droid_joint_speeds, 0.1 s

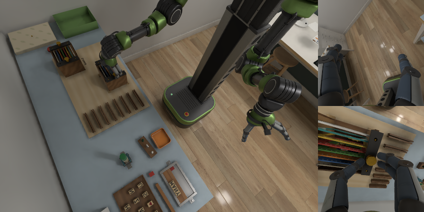R joints -9 36 57 -31 -86 -100, 680 -165 153, -5 14 -99, -33 93 15, 28, tips 0 -23 145, 12 22 146, -12 22 147. L joints 38 0 133 0 -110 91, 336 535 319, -18 68 -71, 67 -45 -59, 126, tips 0 75 145, 12 -74 147, -12 -74 147. Torso joints 751. Base. Camera 828 388 917, -30 -30 -91, -83 55 9

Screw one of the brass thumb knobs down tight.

[0.08, -0.20, 0.32, 0.77, 0.82, -2.22, 0.78, 0.000, 0.000, 0.000, 0.000, 0.000, 0.000, 0.000, 0.000, 0.000, 0.00, 0.00, 0.00, 0.00, 0.00, 0.00, 0.00, 0.000, 0.000, 0.000, 0.000, 0.000, 0.000, 0.000, 0.000, 0.000, 0.000, 0.000, 0.000, 0.00]
